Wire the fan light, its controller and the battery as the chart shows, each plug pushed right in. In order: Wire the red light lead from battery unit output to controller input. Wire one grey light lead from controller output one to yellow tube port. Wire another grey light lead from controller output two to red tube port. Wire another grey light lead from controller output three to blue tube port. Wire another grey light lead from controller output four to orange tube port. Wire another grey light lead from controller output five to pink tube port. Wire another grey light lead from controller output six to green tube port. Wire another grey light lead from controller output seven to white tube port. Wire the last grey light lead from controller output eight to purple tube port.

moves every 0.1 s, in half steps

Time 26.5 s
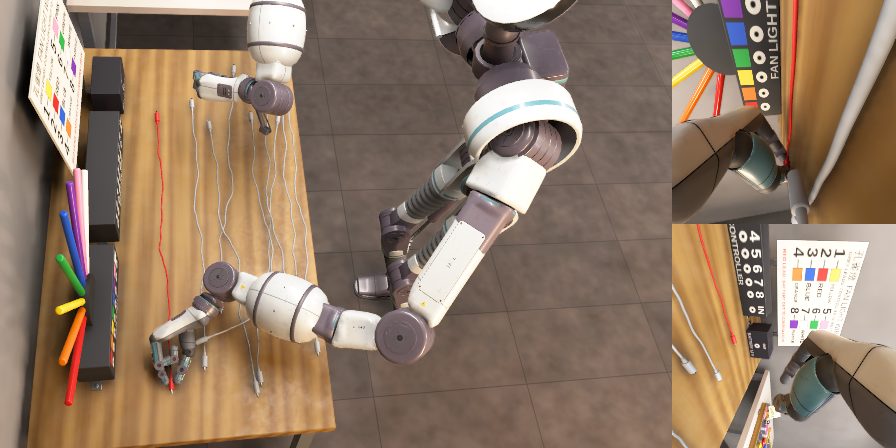C558 R468853573475549583403488479008t521537653i523579655m509554593e517760625 L464897380506550414598513515000t519455652i524429655m508445579e590839392

R501506494496502497500
R501508494493502495500
R501512490491502493500
R504514488491504493500
R504516484489506492500e503520508
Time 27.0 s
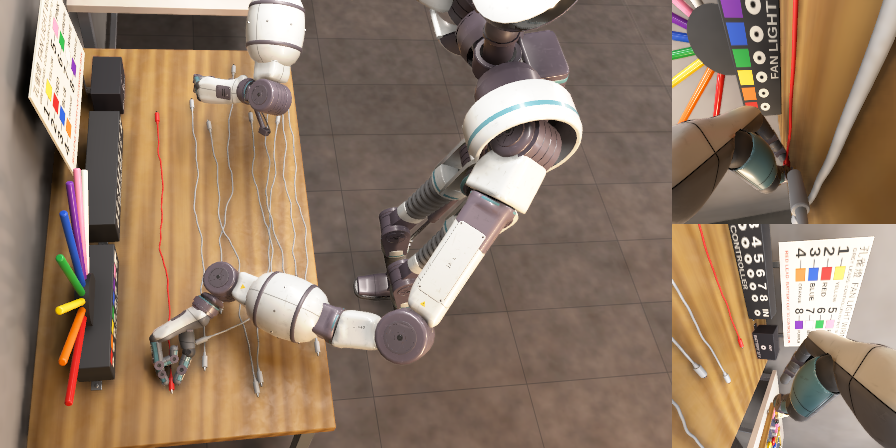C558 R469856571480556581402491482009t521537653i523579655m509554593e517761626 L464897380506550414598513515000t519455652i524429655m508445579e590839392

R504518482485506490500e506524513
R505520480481506487500e506522515
R507520479480508485500e506522515
R509520475480508485500e506524515
R508516471476508485500e508524515
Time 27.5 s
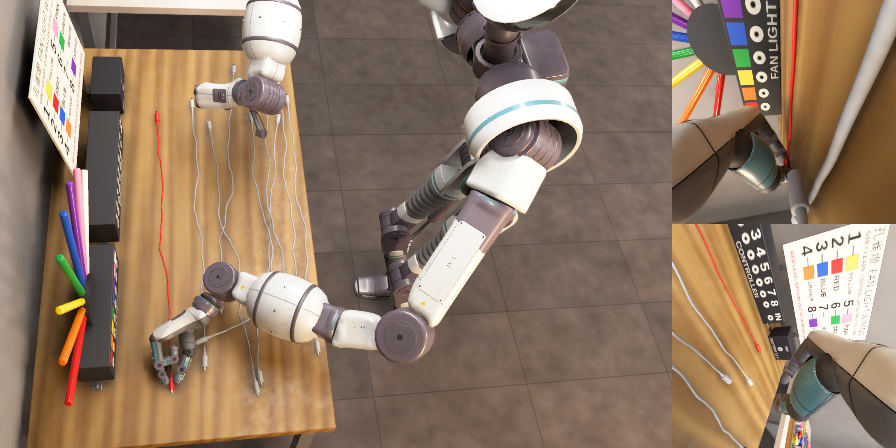C558 R471862565492570571401500489009t521537653i523579655m509554593e518767629 L464897380506550414598513515000t519455652i524429655m508445579e590839392

R508520467474510484500e508528517
R509518465472512482500e510530519
R509514463468512482500e511532522 L500504500
R507508461466512481500e515530524
R507506459464514481500e515534524
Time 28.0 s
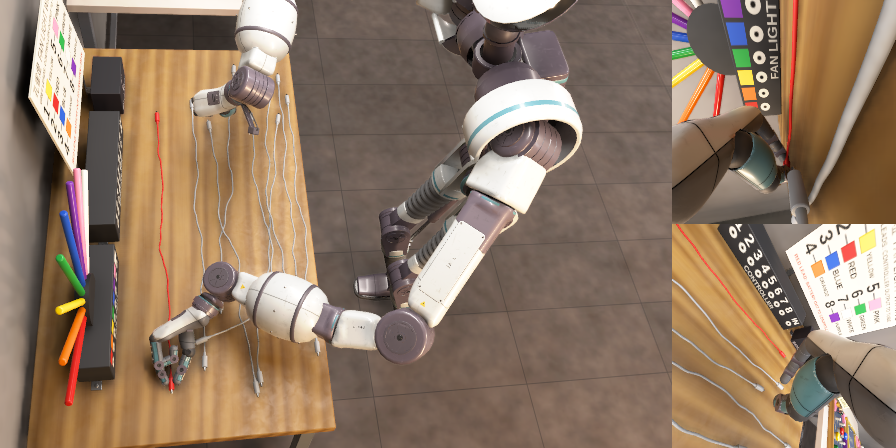C558 R475866555510585552401513497009t521537653i523579655m509554593e521775634 L464897380506550414598513515000t519455652i524429655m508445579e590839392

R504498456460516481500e517534526
R504494454458516478500e518536529
R504488456456516478500e522536529
R508488457453518476500e528542532
R513492461451518471500e532546534
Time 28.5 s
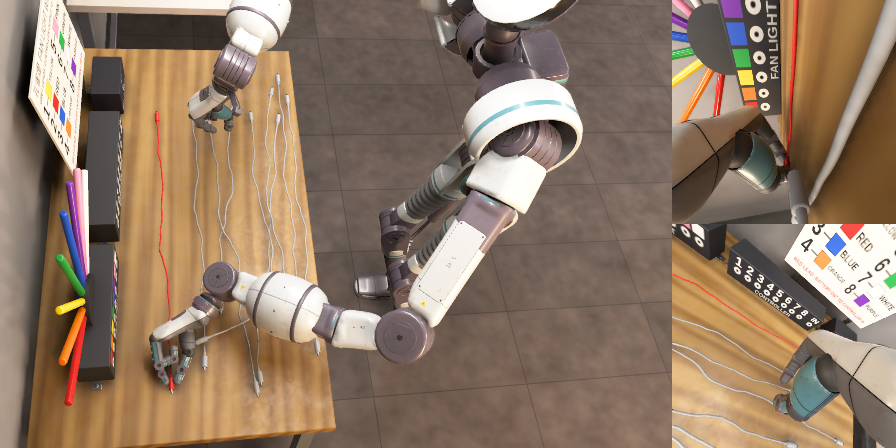C558 R478865540535593511406535502009t521537653i523579655m509554593e526785641 L464897380506550414598513515000t519455652i524429655m508445579e590839392

R514494470452518469500e534548537
R516490474452518467500e535548537
R513486479450518467500e537548537
R506478483450520469500e541546538
R505476493450522469500e545546540
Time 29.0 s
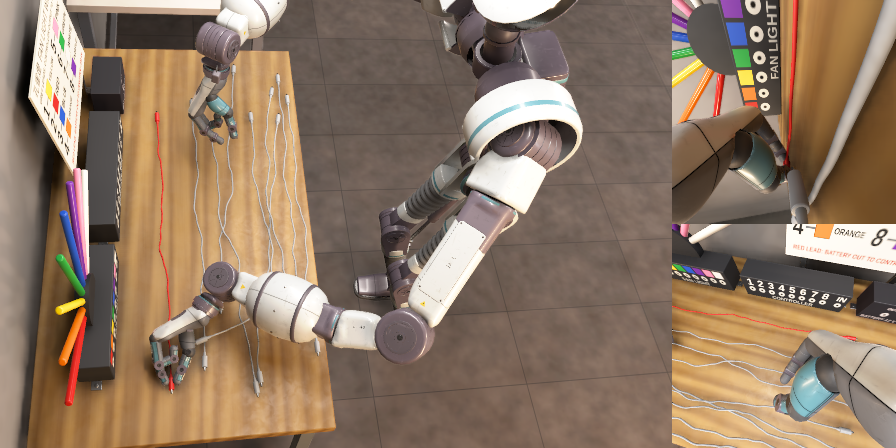C558 R482860531558573465421561496009t521537653i523579655m509554593e535798650 L464897380506550414598513515000t519455652i524429655m508445579e590839392

R510476503450522469500e553542543
R518484515452524465500e558538548
R526488520454526464500e562532549
R528496518455530462500e562528549
R517490506455540458500e559522544
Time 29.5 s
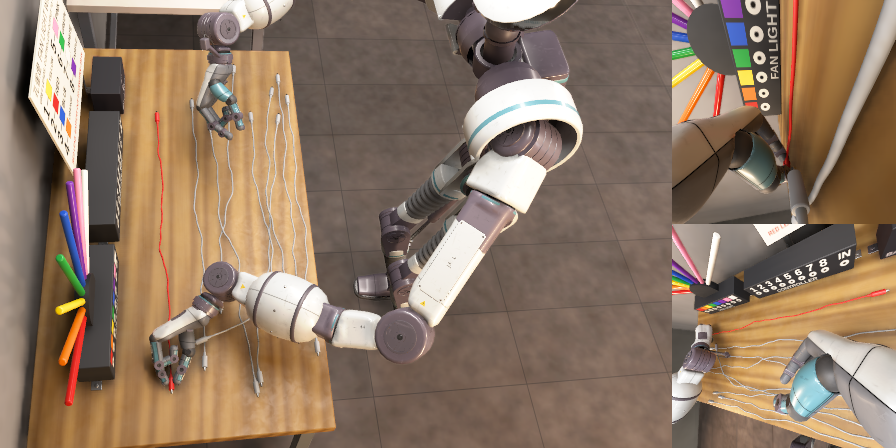C558 R487854532563536431438576483009t521537653i523579655m509554593e550807662 L464897380506550414598513515000t519455652i524429655m508445579e590839392

R499484492454552452500e550520535
R478478483457562446500e541516526
R460484483459564442500e532514518
R448490485463564443500e521514511
R443500488467564443500e514512504
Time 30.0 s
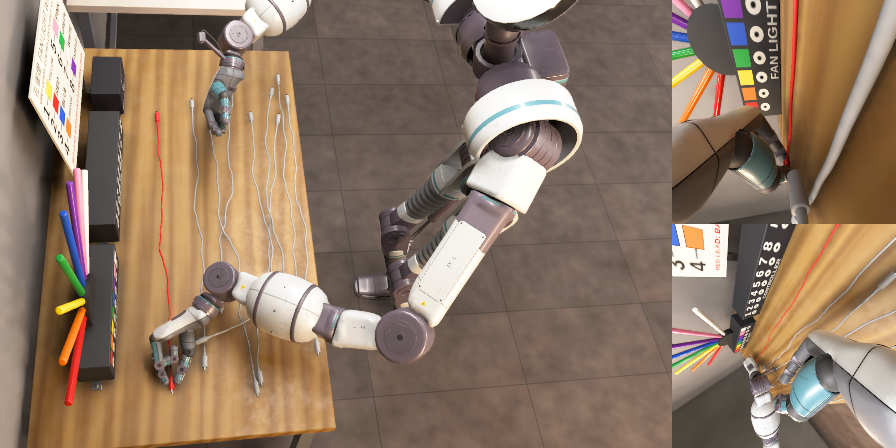C558 R478846528515477404470592474008t521537653i523579655m509554593e559811668 L464897380506550414598513515000t519455652i524429655m508445579e590839392

R441506488469562443500e504510499
R441508486471558444500e495510491
R447514487471556446500e488510486 Lt504487496i503516494m500499500
R453516492469556447500 Lt504485495i503518493
R458522498469554447500 Lt504484495i503519493
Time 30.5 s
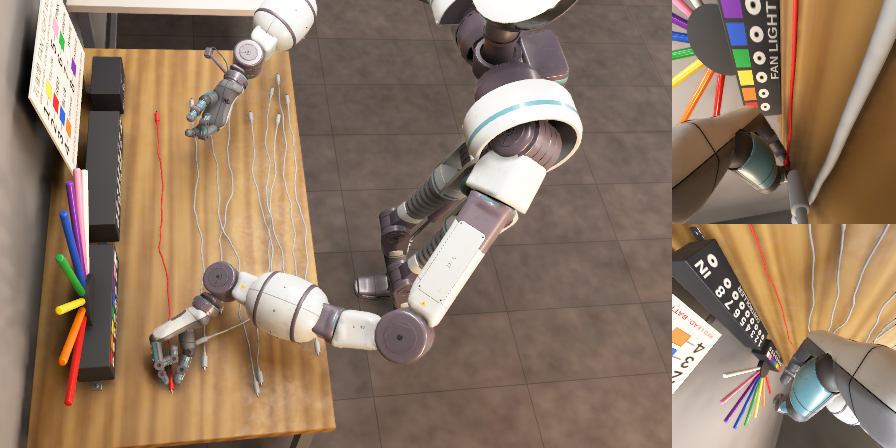C558 R462847526456461419497591459009t521537653i523579655m509554593e558813666 L464897380506550414598513515000t519455652i524429655m508444579e590839392

R463526505468552451500
R467522506468550455500e481506479
R469512504466548463500e473500476
R471494502465546471500e467494473
R474486499466542479500e465496471
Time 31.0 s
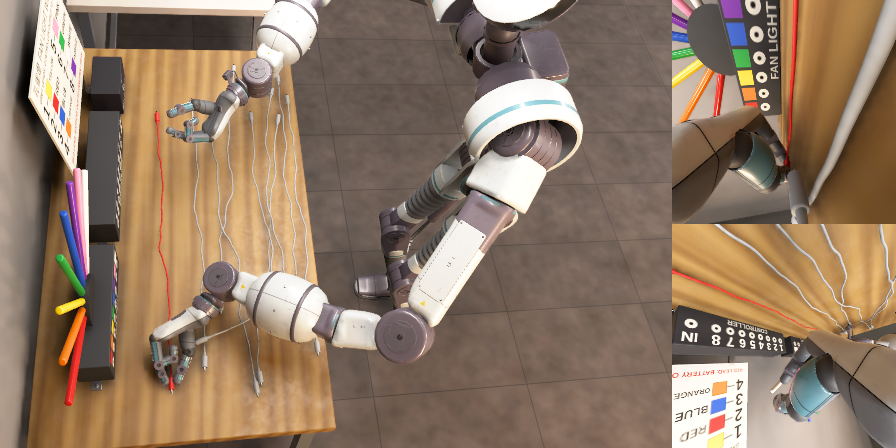C558 R449851530411471466504571429009t521537653i523579655m509554593e552814660 L464897380506550414598513515000t519455652i524429655m508444579e590839392

R476476497466540485500e464494469
R482470498463538489500e464494469
R488466500461536491500e468492470
R491470505459534493500e470494470
R491470511458534495500e473494472
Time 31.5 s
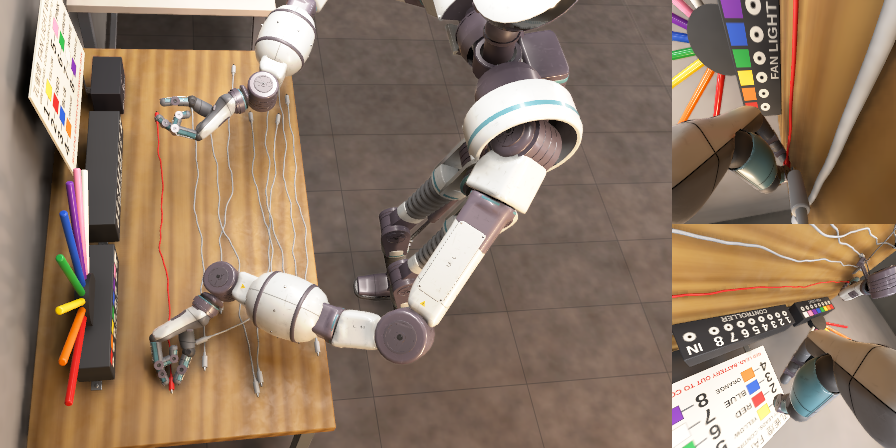C558 R444843533403477508482542411009t521537653i523579655m509554593e543813652 L464897380506550414598513515000t519455652i524429655m508444579e590839392

R493482521459536493500e477500475
R492488533457538490500e483504478
R492502543459540489500e490510481
R496510548461540489500e494514483
R501518553463540487500e496516485
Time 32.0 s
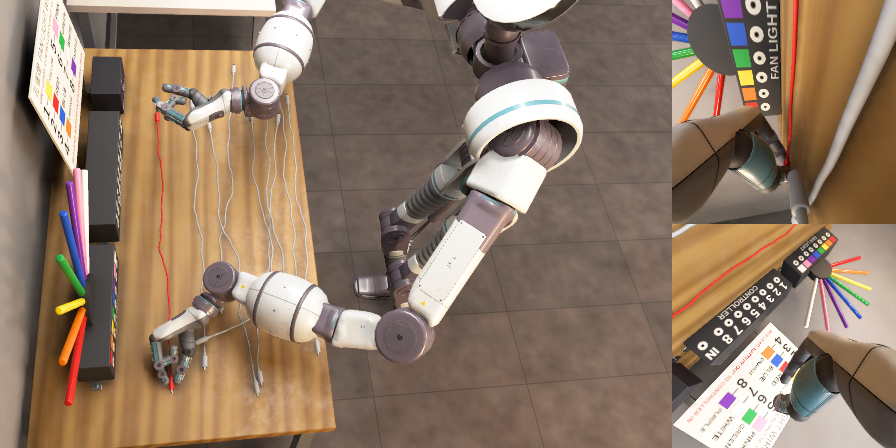C558 R443842544412497547453511412009t521537653i523579655m509554593e540814647 L464897380506550414598513515000t519455652i524429655m508444579e590839392

R505524553465540487500e498518486
R510522550467540490500e498516486
R512522544469538490500e498514486
R517524541473536490500e498516486
R519524539477536491500e498514486
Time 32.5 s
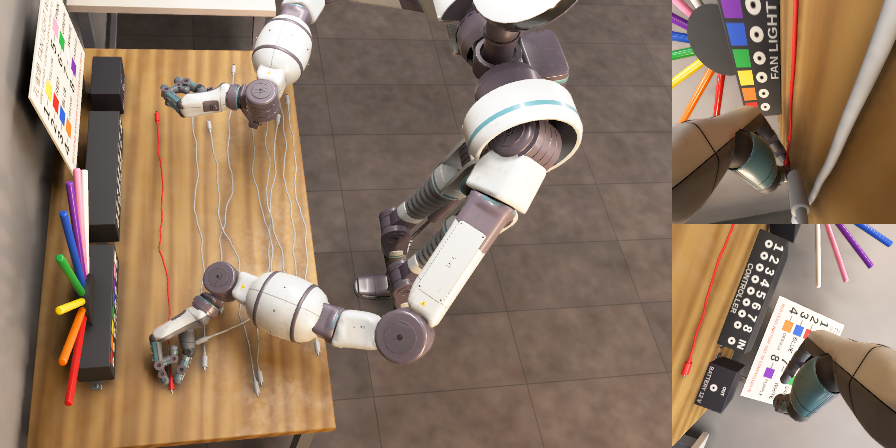C558 R446849558434523571426493433009t521537653i523579655m509554593e539817644 L464897380506550414598513515000t519455652i524429655m508444579e590839392

R522524533479534491500e498514488
R522518529481530493500e499512490
R523518525483528494500e499512490
R521516523484526496500e499510490
R522516519488524496500e499510490
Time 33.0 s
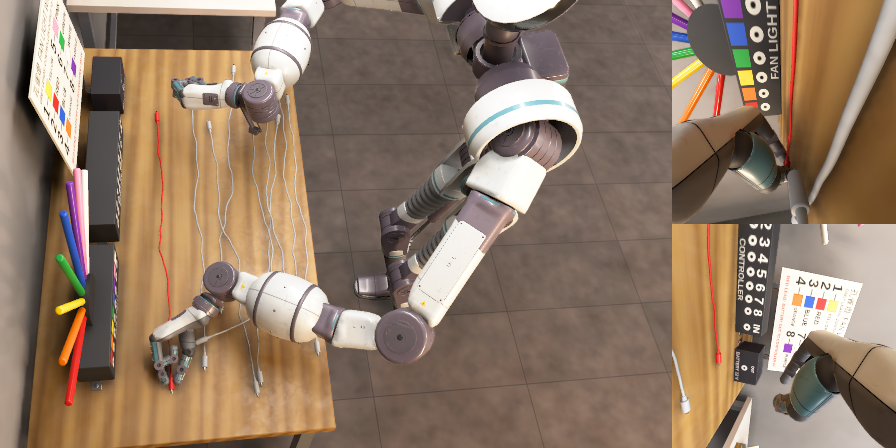C558 R454855567457540581410488458009t521537653i523579655m509554593e539820642 L464897380506550414598513515000t519455652i524429655m508444579e590839392

R520514517490522497500e499508492
R518510515490518497500e499506494
R515508512492516497500e499506494
R513508510494514497500e499506494
R509506505496510497500e499504494
